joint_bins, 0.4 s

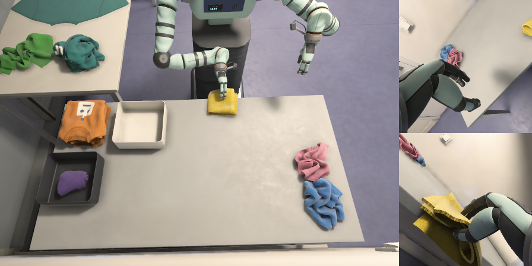R joints 62 26 -89 114 21 -133 148, 463 -8 783, 64 -2 -77, 77 -2 64, 30, tips 13 19 104, 18 61 105, 3 63 105. L joints 35 60 8 130 113 -135 87, 446 311 961, -9 0 -100, -99 9 9, 39, tips 13 -14 104, 18 -65 105, 3 -65 105. Torso joints 175. Base. Camera 1140 -103 1797, -42 -2 -91, 1 100 -3

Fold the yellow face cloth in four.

128 128 130 129 128 128 126 59 128 130 128 128 126 128 128 124 128 128 128 128 128 128 128 128 123 128 128 128 128 128 128 128 128 128 128 128 128 128
